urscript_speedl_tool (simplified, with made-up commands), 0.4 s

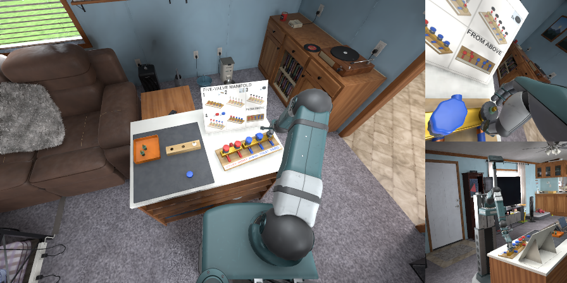R 365 859 643, 0 100 0, 33 0 94, 44, tips 16 16 124, 24 75 125, 7 75 125. Base. Head 0 56. Camera 1744, 0 83 56, 100 0 0

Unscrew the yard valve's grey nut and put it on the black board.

speedl(in_tool([-0.016, -0.065, -0.001, 0.01, 0.01, 0.02]), a=5)
rq_move(144)
set_thumb([0.000, 0.000, 0.000])
set_index([0.000, 0.000, 0.000])
set_middle([0.000, 0.000, 0.000])
set_base([0.000, 0.000, -0.002])
set_head([0.00, 0.00])
